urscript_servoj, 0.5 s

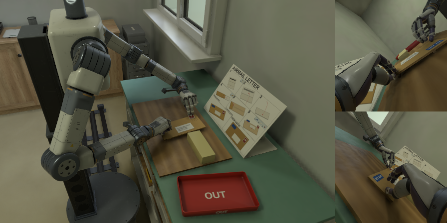R joints -34 26 -17 120 25 -8 -14, 359 -121 48, 50 28 -82, 72 40 57, 18, tips 15 30 124, 24 64 125, 7 64 126, -10 40 66, -21 39 60. L joints 45 21 -76 53 -22 56 56, 532 -30 51, 6 -72 -69, 7 69 -72, 1, tips 15 -36 124, 24 -53 126, 6 -52 126, -10 -40 66, -21 -39 60. Torso joints 792. Base. Camera 58 -1005 854, 27 76 -60, 95 -32 2
servoj([-0.5880, 0.4488, -0.2981, 2.0896, 0.4297, -0.1375, -0.2505]) # right
rq_move(206) # right
set_thumb([0.015, 0.030, 0.124]) # right
set_index([0.024, 0.064, 0.125]) # right
set_middle([0.007, 0.064, 0.126]) # right
set_ring([-0.010, 0.040, 0.066]) # right
set_little([-0.021, 0.039, 0.060]) # right
servoj([0.7908, 0.3635, -1.3290, 0.9199, -0.3844, 0.9788, 0.9856]) # left
rq_move(251) # left
set_thumb([0.015, -0.036, 0.124]) # left
set_index([0.024, -0.053, 0.126]) # left
set_middle([0.006, -0.052, 0.126]) # left
set_ring([-0.010, -0.040, 0.066]) # left
set_little([-0.021, -0.039, 0.060]) # left
set_torso([0.792])
set_base([0.000, 0.000, 0.0000])

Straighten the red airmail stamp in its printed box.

servoj([-0.5872, 0.4488, -0.2987, 2.0877, 0.4298, -0.1367, -0.2505]) # right
rq_move(202) # right
servoj([0.8073, 0.4079, -1.3330, 1.0050, -0.3874, 0.9430, 1.0249]) # left
rq_move(255) # left
set_thumb([0.016, -0.045, 0.122]) # left
set_index([0.023, -0.047, 0.123]) # left
set_middle([0.006, -0.049, 0.123]) # left
set_ring([-0.010, -0.040, 0.062]) # left
set_little([-0.020, -0.040, 0.056]) # left
set_base([0.000, 0.000, 0.0003])
